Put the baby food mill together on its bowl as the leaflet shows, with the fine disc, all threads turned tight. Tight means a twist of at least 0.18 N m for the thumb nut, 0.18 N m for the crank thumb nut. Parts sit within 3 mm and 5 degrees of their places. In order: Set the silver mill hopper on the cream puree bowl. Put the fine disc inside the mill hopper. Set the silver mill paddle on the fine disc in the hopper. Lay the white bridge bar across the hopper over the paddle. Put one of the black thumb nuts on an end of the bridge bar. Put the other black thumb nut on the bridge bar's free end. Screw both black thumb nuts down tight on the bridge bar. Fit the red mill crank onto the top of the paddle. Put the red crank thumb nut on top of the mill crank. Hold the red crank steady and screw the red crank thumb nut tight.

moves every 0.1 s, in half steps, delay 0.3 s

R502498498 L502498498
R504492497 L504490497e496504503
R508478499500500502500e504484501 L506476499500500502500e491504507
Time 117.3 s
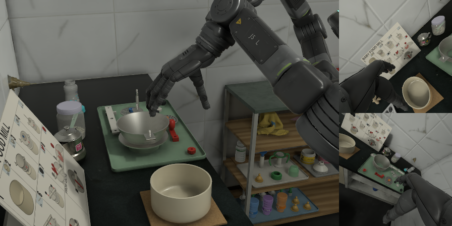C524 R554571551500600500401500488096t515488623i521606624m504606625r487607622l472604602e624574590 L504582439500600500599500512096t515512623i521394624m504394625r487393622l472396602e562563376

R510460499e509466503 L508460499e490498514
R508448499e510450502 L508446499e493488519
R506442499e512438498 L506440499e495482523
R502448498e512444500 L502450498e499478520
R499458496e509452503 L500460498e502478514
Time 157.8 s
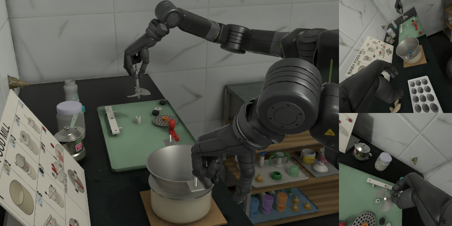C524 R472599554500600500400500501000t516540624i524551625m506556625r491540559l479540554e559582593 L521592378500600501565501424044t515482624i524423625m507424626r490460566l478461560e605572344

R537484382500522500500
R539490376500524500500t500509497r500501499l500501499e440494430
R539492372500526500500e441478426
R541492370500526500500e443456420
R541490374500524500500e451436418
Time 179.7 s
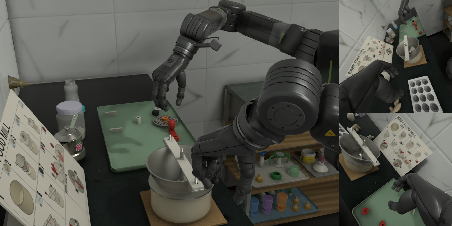C524 R499606501501600499422501437033t515522624i524571626m507571625r490540566l478539560e551560585 L521592378500600501565501424044t515482624i524423625m507424626r490460566l478461560e605572344

R489518632500480502500
R489518632502478502500
R489518632502478500500
R489518632502480500500
R491518630502480502500
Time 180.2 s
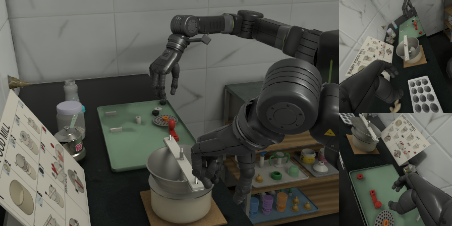C524 R496611537501600499435500424033t515522624i524571626m507571625r490540566l478539560e571570601 L521592378500600501565501424044t515482624i524423625m507424626r490460566l478461560e605572344

R489518632500480502500
R489520626500480502500
R491524620502482500500
R493532600502486500500
R493540580502490502500e474496490
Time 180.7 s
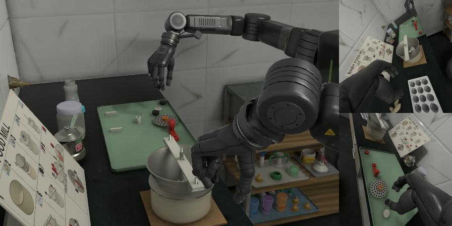C524 R493617572500600499449499414033t515522624i524571626m507571625r490540566l478539560e579573604 L521592379500600501565501424044t515482624i524423625m507424626r490460566l478461560e605572344

R496544556e478496492
R498538536502498500500e484498494
R500526518
hold
hold
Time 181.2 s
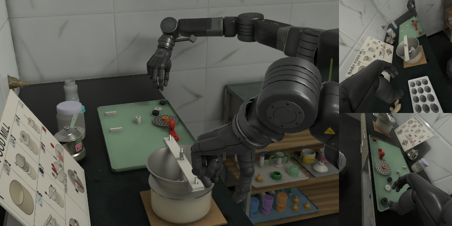C524 R492627594500600499458499409033t515522624i524571626m507571625r490540566l478539560e573573602 L521592379500600501565501424044t515482624i524423625m507424626r490460566l478461560e605571344

hold
R502498498
hold
hold
hold
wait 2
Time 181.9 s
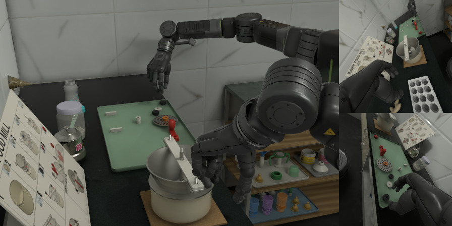C524 R491630596500600500458500409033t515522624i524571626m507571625r490540566l478539560e572573601 L521592379500600501565501424044t515482624i524423625m507424626r490460566l478461560e605571344

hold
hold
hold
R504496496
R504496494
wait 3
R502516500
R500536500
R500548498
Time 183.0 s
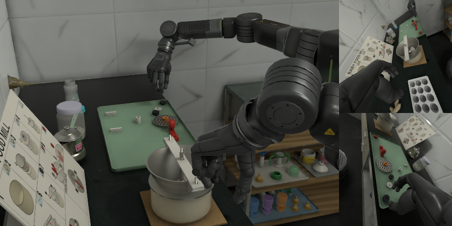C524 R491630595500600500458500409033t515522624i524571626m507571625r490540566l478539560e572573602 L521592379500600501565501424044t515482624i524423625m507424626r490460566l478461560e605571344

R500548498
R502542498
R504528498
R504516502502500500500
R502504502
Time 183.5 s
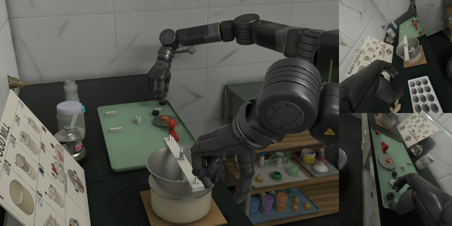C524 R491639595500600500458500409033t515522624i524571626m507571625r490540566l478539560e570575601 L521592379500600501565501424044t515482624i524423625m507424626r490460566l478461560e605571344

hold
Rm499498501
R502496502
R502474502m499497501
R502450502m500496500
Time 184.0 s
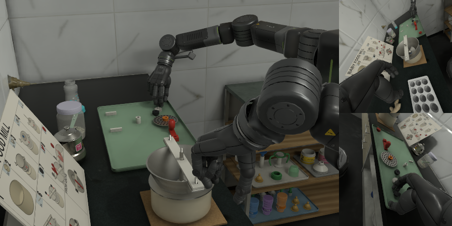C524 R491643595500600499458499409034t515522624i524571626m507573625r490540566l478539560e570576600 L521592378500600501565501424044t515482624i524423625m507424626r490460566l478461560e605571344

R500436498500506500500m500498499
R496438494500516500500m500500499
R490458490500532500500m500501500
R486478488500542500500
R490490492500532500500
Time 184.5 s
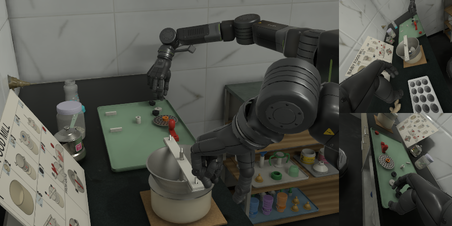C524 R491635595500600500457500410033t515522624i524571626m506570626r490540566l478539560e572574601 L521592379500600501565501424044t515482624i524423625m507424626r490460566l478461560e605571344

R496496496
hold
hold
hold
hold
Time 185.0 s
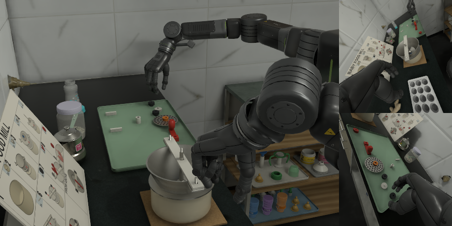C524 R488629594500600500436500423033t515522624i524571626m506571626r490540566l478539560e577574604 L521592379500600501565501424044t515482624i524423625m507424626r490460566l478461560e605571344

R490498498500520500500
R478498498500540500500
R472498496502548502500
R472502496502548502500
R478516496500538500500
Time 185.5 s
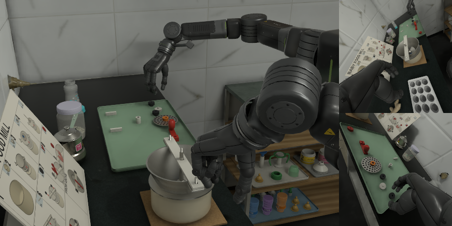C524 R486630593500600500429500430034t515522624i524571626m506571626r490540566l478539560e577574604 L521592379500600501565501424044t515482624i524423625m507424626r490460566l478461560e605571344

R486530498500526500500
R494544498
R500550500
R502542500
R502528498
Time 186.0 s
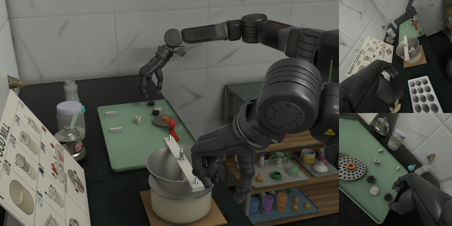C524 R481633593501600500410500456034t515522624i524571626m506571626r490540566l478539560e577574604 L521592379500600501565501424044t515482624i524423625m507424626r490460566l478461560e605571344

R502512498
hold
hold
Rt500503500i500496500m500496500
Rt500505500i500494500m500494500
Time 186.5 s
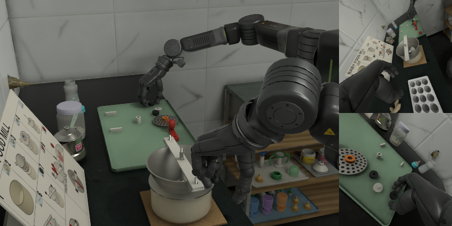C524 R480643593500600500410500457034t515522624i524571626m506571626r490540566l478539560e576576603 L521592379500600501565501424044t515482624i524423625m507424626r490460566l478461560e605571344

Rt500505500i500494500m500494500
Rt500505500i500494500m500494500
Rt500505500i500495500
Rt500501499i499498499m500499499
Rt500506498i499497498m500497498r500500499l501501499
Rt501510497i499496498m500496497r500500497l501500497
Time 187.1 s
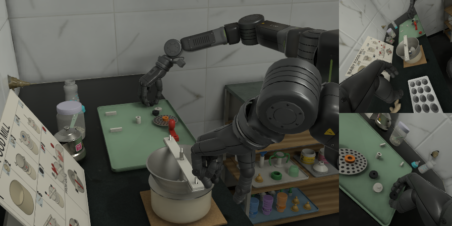C524 R480643593500600500410500457022t515527625i524565626m506564626r490540566l478539560e576576603 L521592379500600501565501424044t515482624i524423625m507424626r490460566l478461560e605571344

R502494500t501512497i499495499m500495498l501500497
R502478498r500500497l501500497
R502458498i499494499r500500497l501500497
R502432496
R502412492r500500497l500500498
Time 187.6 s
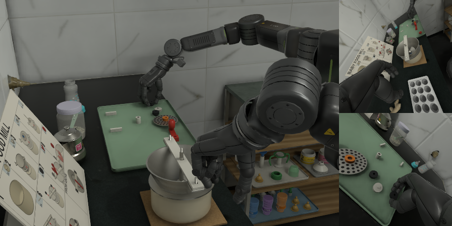C524 R480643593500600500410500457019t515529624i524564625m506563625r490540563l479539557e576575603 L521592379500600501565501424044t515482624i524423625m507424626r490460566l478461560e605571344

R506414476
R510428454500498500500r500501497l500500498
R515448420500496500500
R521460394500494500500
R523470380500492500500r499501499l500501499
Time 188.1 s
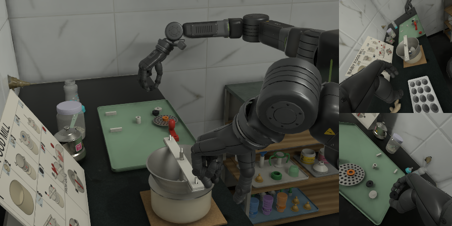C524 R481626591500600500410500457019t515529624i524563626m506563625r491540559l479539554e578574604 L521592379500600501565501424044t515482624i524423625m507424626r490460566l478461560e605571344

R523472376500492500500
R525474374500492498500
R525472374500492500500r500501499l500501499
R525474376498492500500e462488484
R525474376498492500500e452482478
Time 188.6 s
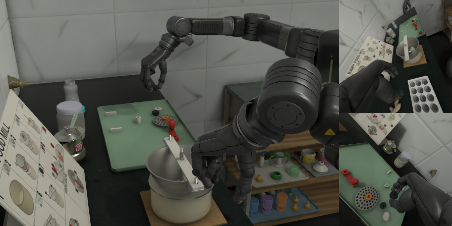C524 R486616561500600501413500451019t515529624i524563626m506563625r490542557l479540552e578573604 L521592379500600501565501424044t515482624i524423625m507424626r490460566l478461560e605571344

R523474376500492500500e446478472
R523474378500492500500
R525472376498492500500
R525472374498492500500
R525474374500492500500
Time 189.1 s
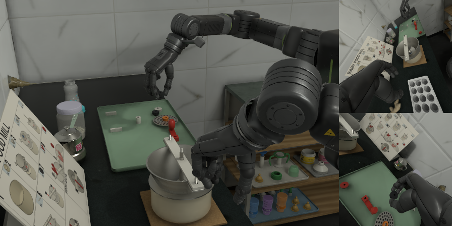C524 R491609528500600501416500445019t515529624i524563626m506563625r490542556l478541551e567570599 L521592378500600501565501424044t515482624i524423625m507424626r490460566l478461560e605571344

R525474376500494500500e430468430
R527474376500494500500e435464422
R525472378498492500500e439464414
R523476382498492500500
R523476384500492500500
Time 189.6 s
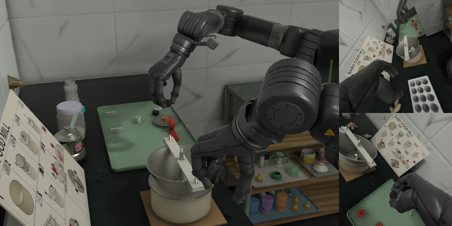C524 R497603495500600500420500440019t515529624i524563626m506563625r490542556l478541551e549563584 L521592378500600501565501424044t515482624i524423625m507424626r490460566l478461560e605571344

R523482390500494500500t499510498m500496499l500501500
R523486392498494500500e465478406
R521494398e473478408
R519496402500496502500
R519498404500494502500
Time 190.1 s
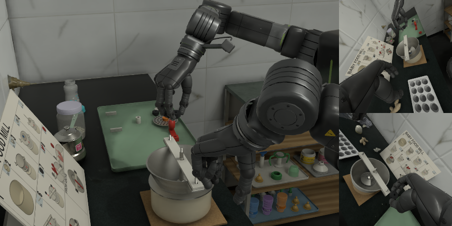C524 R503597464501600500424501435019t515529624i524563626m506563625r490542556l478541551e535556560 L521592378500600501565501424044t515482624i524423625m507424626r490460566l478461560e605572344

R519496404
R519498406498496500500
R519498406498496500500t502510497r500501500e499496408
R519498408498494500500e505494408
R519500414
